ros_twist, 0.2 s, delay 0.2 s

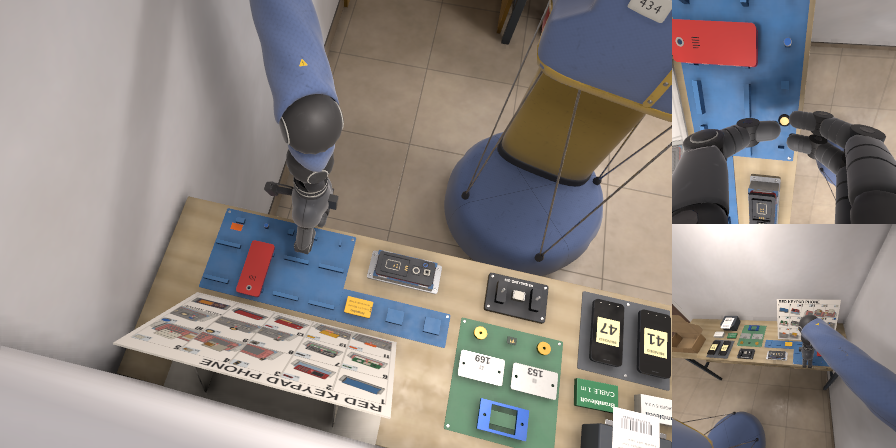R 693 -459 47, 7 -3 -100, -97 -22 -6, 8, tips 0 -16 159, 15 15 160, -15 15 159. Base. Camera 1007 -214 1012, -33 -20 -92, -46 89 -3

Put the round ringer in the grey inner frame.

twist: {linear: {x: -0.019, y: 0.196, z: 0.053}, angular: {x: -0.10, y: -0.60, z: 0.00}}
gripper: {position: 0.006}
thumb: {thumb_x: 0.000, thumb_y: 0.000, thumb_z: 0.000}
index: {index_x: 0.000, index_y: 0.000, index_z: 0.000}
middle: {middle_x: 0.000, middle_y: 0.000, middle_z: 0.000}
cmd_vel: {linear: {x: 0.000, y: 0.000}, angular: {z: 0.00}}
